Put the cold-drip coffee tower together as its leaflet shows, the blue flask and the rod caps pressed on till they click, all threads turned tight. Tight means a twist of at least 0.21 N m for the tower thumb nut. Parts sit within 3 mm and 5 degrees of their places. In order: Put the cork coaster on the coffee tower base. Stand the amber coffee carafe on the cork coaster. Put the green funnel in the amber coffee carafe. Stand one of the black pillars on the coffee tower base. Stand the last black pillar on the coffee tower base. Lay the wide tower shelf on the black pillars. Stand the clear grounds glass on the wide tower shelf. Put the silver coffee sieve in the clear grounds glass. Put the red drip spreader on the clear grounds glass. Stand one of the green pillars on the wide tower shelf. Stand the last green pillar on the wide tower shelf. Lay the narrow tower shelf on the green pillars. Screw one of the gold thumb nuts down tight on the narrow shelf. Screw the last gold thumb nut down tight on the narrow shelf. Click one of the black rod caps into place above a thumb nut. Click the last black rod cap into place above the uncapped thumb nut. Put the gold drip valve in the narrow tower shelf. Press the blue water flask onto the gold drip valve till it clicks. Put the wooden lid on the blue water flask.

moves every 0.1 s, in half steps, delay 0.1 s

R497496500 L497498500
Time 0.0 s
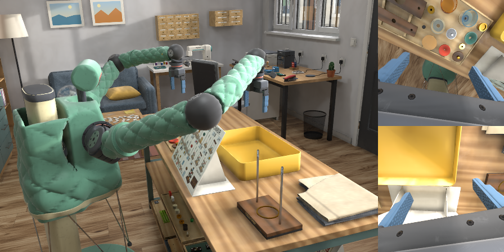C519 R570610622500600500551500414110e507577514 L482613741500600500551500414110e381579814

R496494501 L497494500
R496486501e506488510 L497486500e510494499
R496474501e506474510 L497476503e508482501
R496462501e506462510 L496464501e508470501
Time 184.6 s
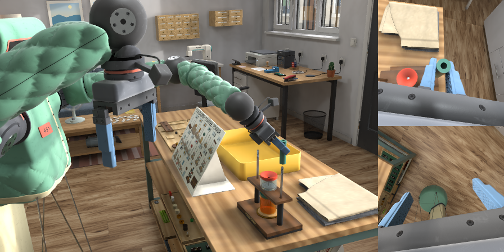C519 R473559392500600500455500411110e363560365 L574612508569572507510500400018e483561621

hold
hold
L497496505
hold
L497496505
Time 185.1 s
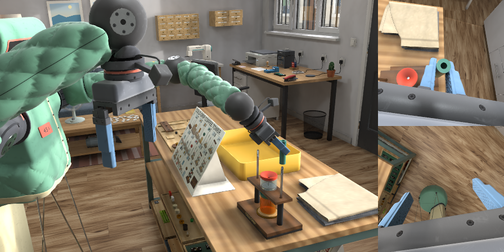C519 R473559392500600500455500411110e363559365 L574612509569572507510500400018e483561621

hold
hold
hold
L497504503
L497510503
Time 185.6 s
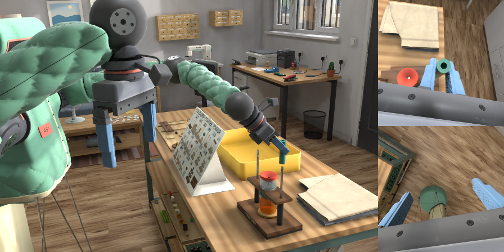C519 R473559392500600500455500411110e363559365 L574613509569572507510500400018e483561621

L498512501
L498510501
L497510503
L497510503
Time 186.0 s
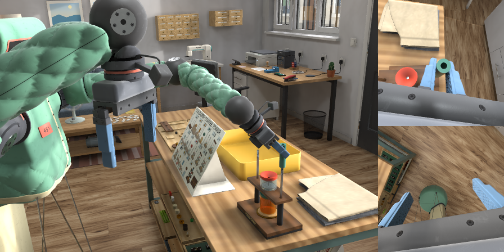C519 R473559392500600500455500411110e363559365 L574616509569572507510500400018e483563621

L497516503
L497524503
L497524503
L497518503
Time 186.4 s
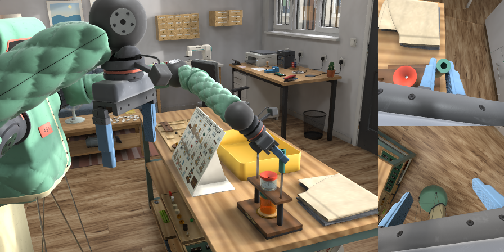C519 R473559392500600500455500411110e363560365 L574621509569572507510500400018e484565621

L497512503
L497508503
L497504503
hold
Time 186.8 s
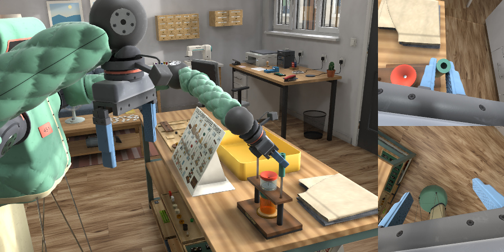C519 R473559392500600500455500411110e363560365 L574624509569572507510500400018e484566621

hold
hold
L497516503
L497538503
L497554503
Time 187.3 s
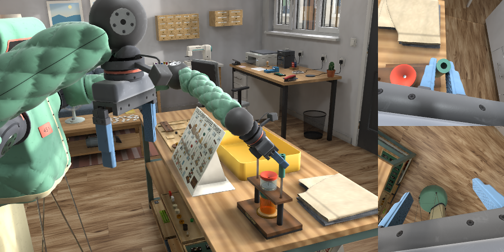C519 R473559392500600500455500411110e363560365 L574627509569572507510500400018e484569621

L497556503
L497554503
L496542501
L496528501
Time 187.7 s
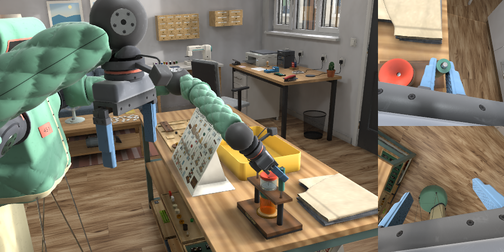C519 R473559392500600500455500411110e363560365 L574639509569572507510500400018e484575620

L497520503
L497512503
L497508503
L497502503
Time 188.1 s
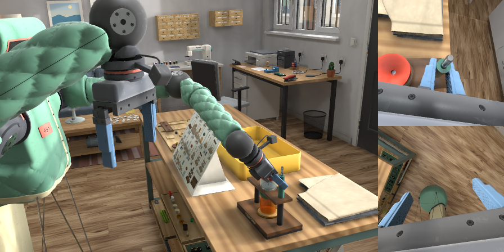C519 R473559392500600500455500411110e363560365 L574644509569572507510500400018e485577619

hold
hold
L497500503500500500512
hold
hold
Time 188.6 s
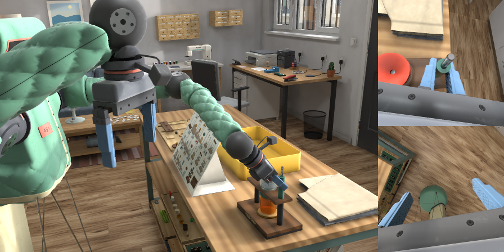C519 R473559392500600500455500411110e363559365 L574644509569572507510500400019e485577619

hold
hold
L497494503
hold
hold
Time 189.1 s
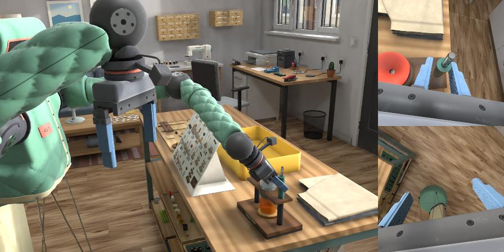C519 R473559392500600500455500411110e363559365 L574644509569572507510500400030e485577619

hold
L498468501
L497438503
L497408503
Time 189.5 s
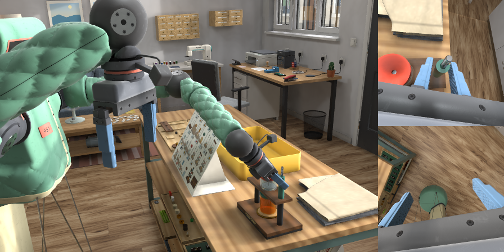C519 R473559392500600500455500411110e363559365 L574638509569572507510500400030e484573620

L495398507
L491406529
L484430558
L476456589
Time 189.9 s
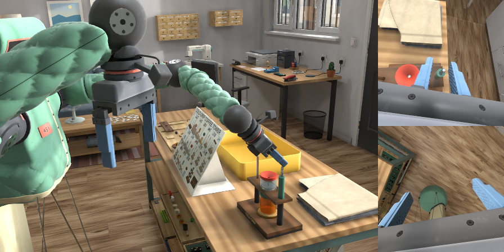C519 R473559392500600500455500411110e363559365 L572620515569572507510500400030e483563628

L469476605498498501508
L467486609498494501500
L467488612501492502500
L465488611501492502500
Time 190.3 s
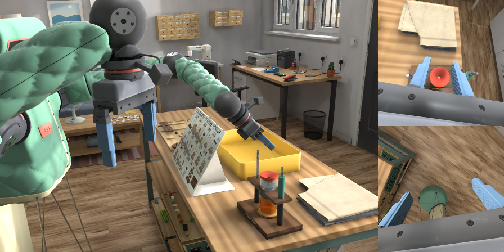C519 R473559393500600500455500411110e363560365 L565616538568572508513499401038e479559650

L465490611500492500500
L467490612500490500500
L466492615500490500500
L467492612501492502500
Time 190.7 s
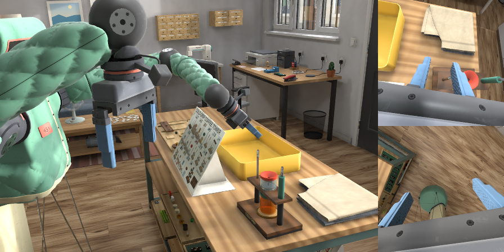C519 R473559392500600500455500411110e363560365 L558614561568572513519499402038e472557671

L467490612501490502500
L467488612500490500500
L466492608500492500500
L467492612500492500500
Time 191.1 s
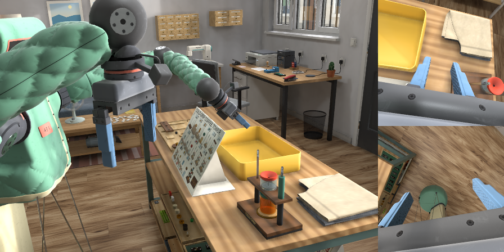C519 R473559392500600500455500411110e363560365 L551613585567572517525500403038e462557691

L467492612500490500500
L465492613501490502500
L465492611501492502500
L467490612500492500500
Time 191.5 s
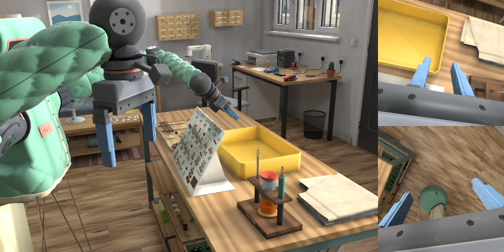C519 R473559392500600500455500411110e363560365 L544611609566572521531500405038e448559709

L467490609500490500500e438506566
L467492612500490500500e435508563
L465492611500492500500e433510560
L465490611500492500500e432510555
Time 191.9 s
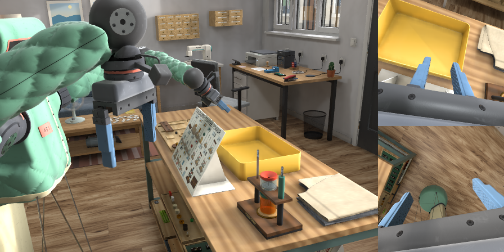C519 R473559392500600500455500411110e363560365 L537610633564572525537500407038e432560724

L465490611500490500500
L467492612500490500500
L465494613501492502500
L465494611500492500500
